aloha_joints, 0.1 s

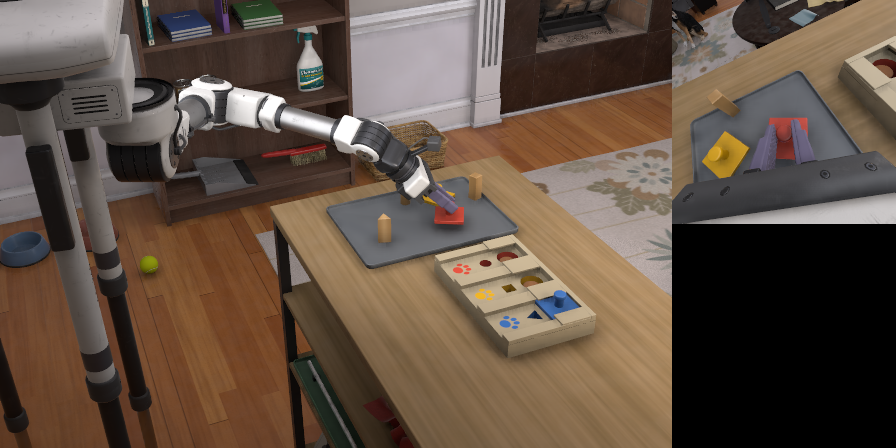R joints -76 80 99 112 134 49 -46, 823 130 55, 71 -6 -70, -8 -100 0, 21. Torso joints 634. Base. Camera 374 -1357 966, 12 84 -53, 99 -16 -4
[-1.323, 1.405, 1.733, 1.961, 2.332, 0.858, -0.808, 0.19, 0.634, 0.000, 0.000, 0.000]

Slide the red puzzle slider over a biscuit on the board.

[-1.308, 1.416, 1.697, 1.994, 2.341, 0.927, -0.867, 0.17, 0.634, 0.000, 0.000, 0.000]
